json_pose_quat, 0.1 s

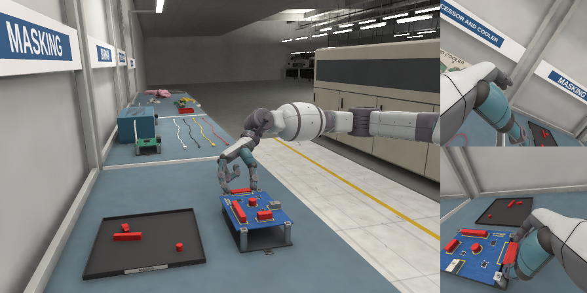R 586 -630 68, 16 63 -76, 96 -28 -3, 39, tips 22 18 153, 21 99 155, 9 56 79. L 713 39 357, 18 -92 -34, -96 -10 -26, 119, tips 21 14 152, 30 -130 154, 6 -130 154. Base. Camera 1048 144 434, -44 -86 -26, -88 47 -3
{"right": {"position": [0.586, -0.630, 0.068], "rotation": [0.217, -0.754, -0.560, -0.269], "gripper": 0.039, "thumb": [0.022, 0.018, 0.153], "index": [0.021, 0.099, 0.155], "middle": [0.009, 0.056, 0.079]}, "left": {"position": [0.713, 0.039, 0.357], "rotation": [0.299, 0.556, -0.602, 0.490], "gripper": 0.119, "thumb": [0.021, 0.014, 0.152], "index": [0.030, -0.130, 0.154], "middle": [0.006, -0.130, 0.154]}, "base": [0.000, 0.000, 0.000]}

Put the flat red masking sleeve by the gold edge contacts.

{"right": {"gripper": 0.044, "thumb": [0.022, 0.015, 0.153], "index": [0.021, 0.102, 0.155], "middle": [0.009, 0.055, 0.079]}}
